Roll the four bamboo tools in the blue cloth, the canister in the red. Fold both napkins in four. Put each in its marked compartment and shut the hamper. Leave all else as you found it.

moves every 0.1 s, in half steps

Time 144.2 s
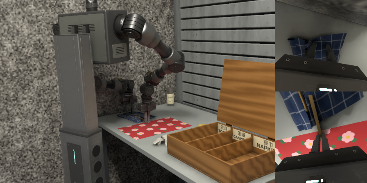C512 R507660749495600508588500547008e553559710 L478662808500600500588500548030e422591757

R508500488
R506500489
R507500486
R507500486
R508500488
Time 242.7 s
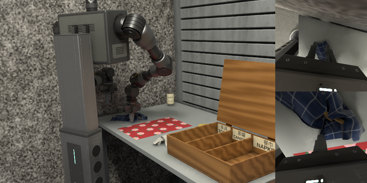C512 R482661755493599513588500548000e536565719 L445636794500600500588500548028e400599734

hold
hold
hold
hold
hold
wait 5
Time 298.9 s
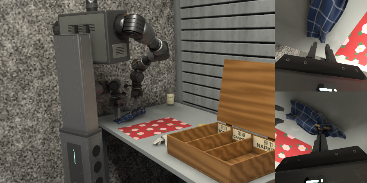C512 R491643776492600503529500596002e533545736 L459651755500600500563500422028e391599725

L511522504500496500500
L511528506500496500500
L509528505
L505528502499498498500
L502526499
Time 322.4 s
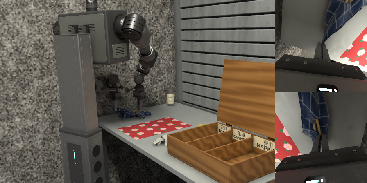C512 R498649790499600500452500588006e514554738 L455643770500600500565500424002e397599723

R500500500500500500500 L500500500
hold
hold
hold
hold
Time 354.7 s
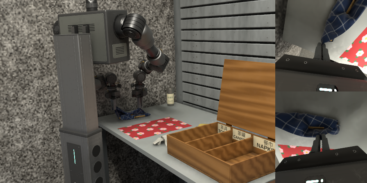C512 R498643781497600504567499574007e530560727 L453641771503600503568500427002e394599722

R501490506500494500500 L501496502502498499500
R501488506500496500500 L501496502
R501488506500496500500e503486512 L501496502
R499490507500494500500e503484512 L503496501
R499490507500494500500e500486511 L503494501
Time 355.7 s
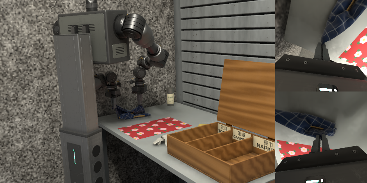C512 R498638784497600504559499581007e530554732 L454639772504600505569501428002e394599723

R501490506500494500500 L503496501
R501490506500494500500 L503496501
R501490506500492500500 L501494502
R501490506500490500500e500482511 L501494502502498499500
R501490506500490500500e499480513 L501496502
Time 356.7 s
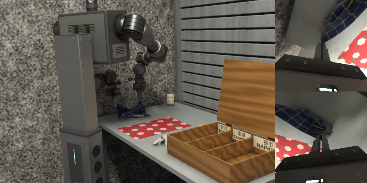C512 R498633787496600503546499589007e530547736 L455637773505600507571501430002e394599723

hold
hold
L500500500
hold
hold
R499498498 L498496501501500497500
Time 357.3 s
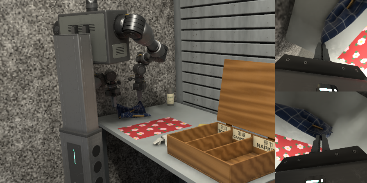C512 R498633787496600503546499589007e530547736 L455637773505600507571501430002e394599723

R498494496500502500500e505492502 L498492501504500494500
R500490491500506500500e512488501 L498488505506502493500
R502488486500508500500e519488498 L496488511508504494500
R504490481500512500500e521494493 L496488515508504494500
R507492477500514500500e523496492 L497488519506506493500
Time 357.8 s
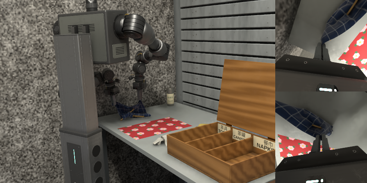C512 R498631785497600503551499586007e533545735 L454634775511599512570501429002e391599722

R506494473500518500500e526496489 L499490522504508494500
R506496469500520500500e527494488 L501496526503508497500
R503498463500522500500e529492487 L502498530502508499500
R501500462500524500500e527492488 L504500533500508500500
R498500461498526501500e524492489 L508500533500510500500
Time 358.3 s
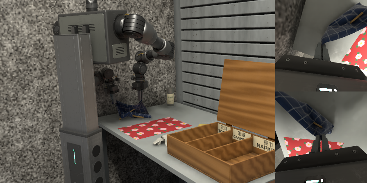C512 R499630775498600504568498573007e541544732 L454633783515598512564500423002e396599722

R494500461499526503500e521488493 L513500534500510500500
R488500459501526502500e517490494 L515500533501510502500
R486500458500526500500e512490497 L517500534500510500500
R486500463500526500500e507488501 L520500530500510500500e517500529
R483500466500526500500e502486505 L524498529500510500500e514500531
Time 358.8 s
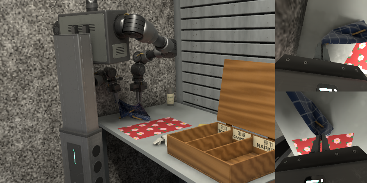C512 R496630765498600505584498555007e545541731 L459633791515598511556500417002e403598728

R482500469498526501500e497488508 L523500527502510499500
R479500472498524501500e494484511 L523500523500510500500
R480500476500520500500e492486512 L523500518500508500500
R480500480500518500500e490490511 L524500514500506500500
R483500486500514500500e491496509 L520500511502506499500
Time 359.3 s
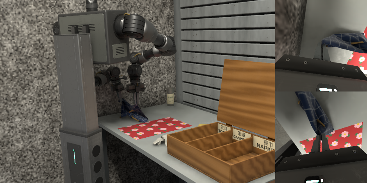C512 R492630759499600505592499539007e543538733 L464634796516598510551500414002e408598734

R486500489500512500500 L515498509502506499500
R490500491498508501500 L511500506500504500500
R493500494498506501500 L508500503
R497500497500504500500 L505500502
hold
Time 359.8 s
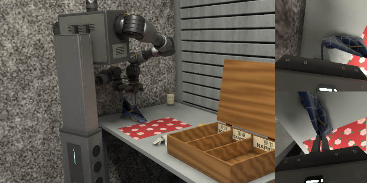C512 R489630757499600505595499532007e542538734 L467634798516598510548500412002e409598737

hold
hold
hold
R500494500 L501496502501502497500
R501490502 L500492504
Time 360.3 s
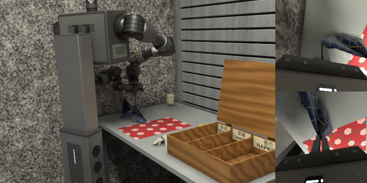C512 R489629758499600505595499532007e542538734 L467633798518598510548500412002e410598737

R502488504e501484506 L500490504503500497500
R502488504e500478509 L500490504503500497500
R500486504e499474512 L500490504502500495500e494500496
R500488504e498476510 L502490504502500495500
R502488504 L502490504503500497500
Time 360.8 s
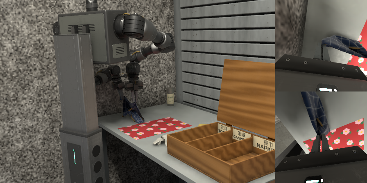C512 R489626759499600505595499532007e542533736 L468630799521597512548500412002e409598736

R502488504 L501490506503500497500
R502486505 L501490506502500495500e497502497
R502486505 L502490505502500495500
R502488504 L500490504503500497500
R499490503 L500490504503500497500
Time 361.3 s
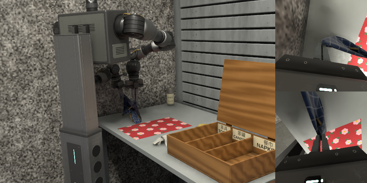C512 R490623760499600505595499532007e542530737 L468628801525596514548500412002e409598735

R501492502
R500496500
hold
hold
R506500504 L507500506
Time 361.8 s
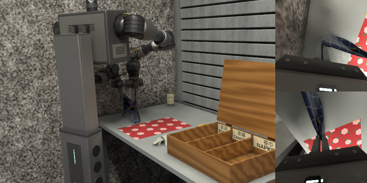C512 R490623760499600505595499532007e542530737 L468628801525596514548500412002e409598734

R514500507 L515500509
R520500511 L520500511
R520500511 L519502509
R520500511 L519502509
R519500509 L517500510
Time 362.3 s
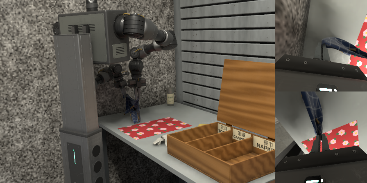C512 R495623763499600505595499532007e545529736 L473628803525596514548500412002e411597739

R519500509 L517500510
R519500509 L520500511
R519500509 L519502509
R519500509 L519502509
R519500509 L517502510
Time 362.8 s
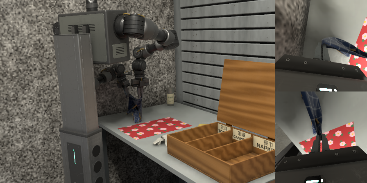C512 R500623765499600505595499532007e547528734 L478629806525596514548500412002e413597743

R519500509 L517500510
R519500509 L517500510
R517500508 L517500510
R511500504 L511502506
hold
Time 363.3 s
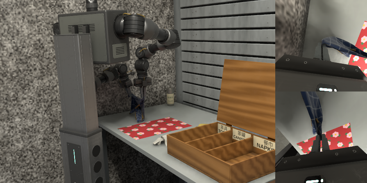C512 R504623767499600505595499532007e549528733 L482629808525596514548500412002e415596747

hold
hold
R500500500
hold
hold
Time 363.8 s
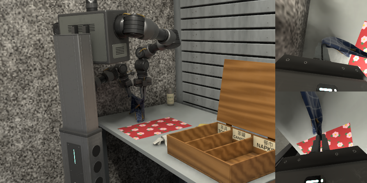C512 R504623767499600505595499532007e549528733 L482629808525596514548500412002e415596747

hold
hold
hold
hold
hold
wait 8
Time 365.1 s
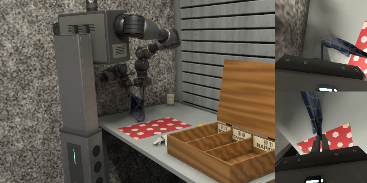C512 R504623767499600505595499532007e549528733 L481629808525596514548500412002e415596747

hold
hold
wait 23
R514510507 L509510505
R530522513 L517522510499500503500
R541536519e506510493 L526536515496500506500
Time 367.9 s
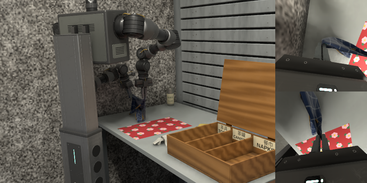C512 R505624768500600505595499532007e550529732 L483630809525596514548500412002e415595749

R546546524 L531546517495500509500
R547556527 L534552518495500509500
R550564528 L532556518497500508500
R549568526 L532558518496500506500
R546570524 L531558517496500506500
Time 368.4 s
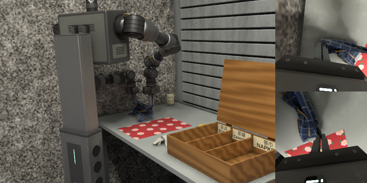C512 R519640775499600505595499532007e548536731 L491645814517598510548501412002e421591761

R540572521 L528558514494500507500
R534570518 L523554512495500509500
R524560515 L519548509496500506500
R517548510 L514538507498500505500
R509526505 L505520502
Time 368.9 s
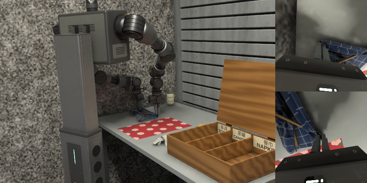C512 R527657779499600505595499532007e540547731 L497659817511599506548500412002e430584770

L501506502
R500500500
hold
hold
hold
hold
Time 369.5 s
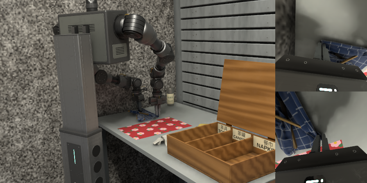C512 R527658780499600505595499532007e539548731 L497659817510599506548500412002e431583771

hold
L504494500499500498526
L511490504
L511488506
L510486507
L507478506
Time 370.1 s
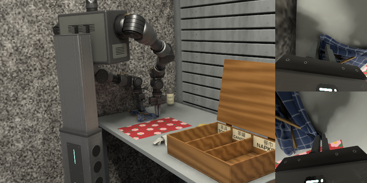C512 R527658779499600505595499532007e539548731 L499658818511599505548500412027e432582772

L504472505
L501482502
L500492500
hold
hold
hold
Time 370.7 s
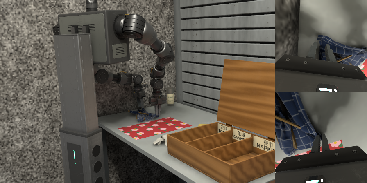C512 R527658779499600505595499532007e539548731 L500653819511599506548500412028e432582771

hold
L499490498500492500500
L498482496499484503500
L496472495499474503500
L495466494497468503500
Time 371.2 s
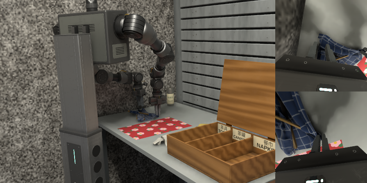C512 R527658779499600505595499532007e539548731 L499650818509599506557500418028e432583770

L492470492497464503500
L490480493497464503500
L488490492498464501500
L487496490498464501500
L484500489498464501500
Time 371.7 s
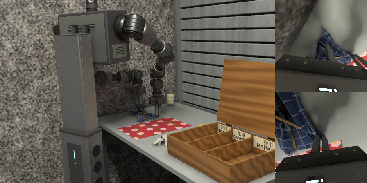C512 R527658779499600505595499532007e539548731 L497645816505600506582499443028e431585767

L484502489498464501500
L484502489497464499500
L485500491497464499500
L484500489498464501500
L484500489498464501500
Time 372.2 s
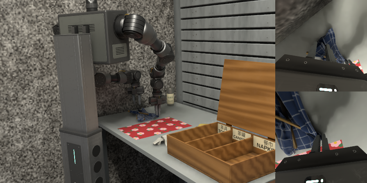C512 R527658779499600505595499532007e539548731 L493645813504600506596498473028e429587764

L484502489498466501500
L485502491497464499500
L487500490497464499500
L486500489498464501500
L484500489498464501500
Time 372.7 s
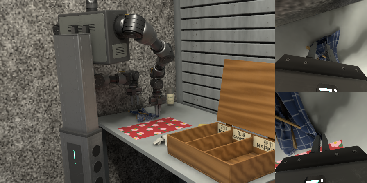C512 R527658779499600505595499532007e539548731 L489646811502600505600498505028e426589762

L484500489500464500500
L484502489498464501500
L484502489498464501500
L485500491497466499500
L487500490497466499500
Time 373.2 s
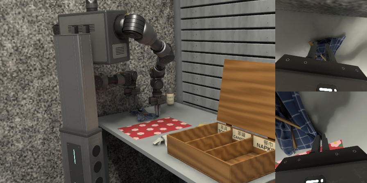C512 R527658779499600505595499532007e539548731 L485646808501600504593497536028e424590761

L486500489498464501500
L486500489498464501500
L484502489498464501500
L484502489497464499500
L484500489497464499500
